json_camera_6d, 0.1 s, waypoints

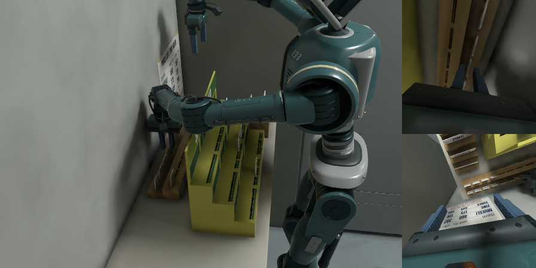R -7 -339 1533, 6 83 55, -27 55 -79, 110. L -119 43 1455, 6 83 55, -98 -5 18, 20. Base. Camera 922, -6 -83 -56
{"right": {"position": [-0.007, -0.339, 1.533], "rotation": [0.961, 0.100, -0.257, -0.269, 0.548, -0.792], "gripper": 0.110}, "left": {"position": [-0.119, 0.043, 1.455], "rotation": [-0.177, 0.550, -0.816, -0.983, -0.052, 0.178], "gripper": 0.020}, "base": [0.000, 0.000, 0.000]}

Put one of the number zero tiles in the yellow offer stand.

{"right": {"position": [-0.007, -0.338, 1.533], "rotation": [0.962, 0.106, -0.253, -0.269, 0.550, -0.790], "gripper": 0.110}, "left": {"position": [-0.119, 0.052, 1.462], "rotation": [-0.207, 0.549, -0.810, -0.977, -0.071, 0.202], "gripper": 0.020}, "base": [0.000, 0.000, 0.000]}
